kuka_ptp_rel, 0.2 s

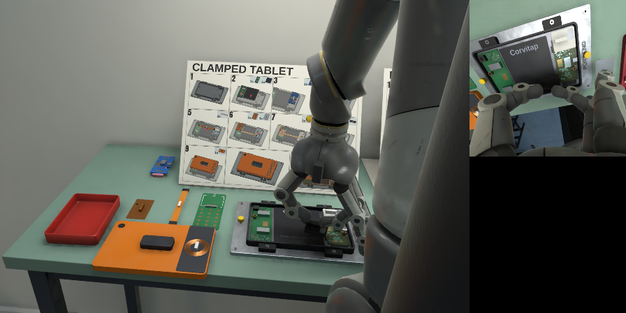R joints 4 4 -19 133 -12 51 97, 394 -137 51, 0 0 -100, -70 -72 0, 14, tips 0 -21 159, 30 102 174, 0 16 161, -30 94 177. Torso joints 666. Base. Camera -76 219 476, 82 -33 -46, -37 -93 2

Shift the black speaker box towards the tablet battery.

PTP_REL {A1 -0.44, A2 1.73, A3 0.36, A4 0.04, A5 1.14, A6 -1.82, A7 2.83}
GRIP(0.0)
SET_thumb({thumb_x 0.0, thumb_y -1.0, thumb_z 0.9})
SET_middle({middle_x 0.0, middle_y 2.1, middle_z 1.0})
